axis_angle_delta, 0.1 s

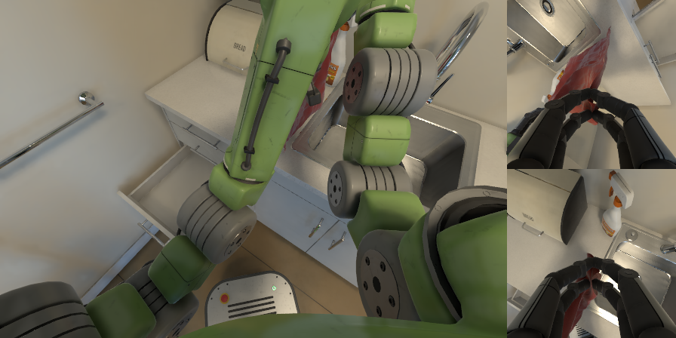R 679 -335 1245, 42 -9 -90, -29 -96 -4, 0, tips 19 -2 147, 18 6 148, -18 6 147, -18 -10 146. L 475 -158 1229, 64 -24 -73, 2 96 -29, 0, tips 18 3 147, 18 -5 148, -18 -6 147, -18 8 147. Camera 103 -14 1468, 53 -9 -84, -17 -98 0

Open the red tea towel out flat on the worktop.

right position: 0.1 0.1 -0.2; thumb: 0.0 3.3 -2.5; index: 0.0 -4.9 -4.2; middle: 0.0 -4.4 -3.7; ring: 0.0 4.5 -3.5
left position: 0.1 0.1 -0.2; rotation: -0.48 0.88 -0.04 0.3; gripper: 0.0; thumb: 0.0 -3.4 -2.5; index: 0.0 4.8 -4.2; middle: 0.0 4.6 -3.8; ring: 0.0 -4.6 -3.7
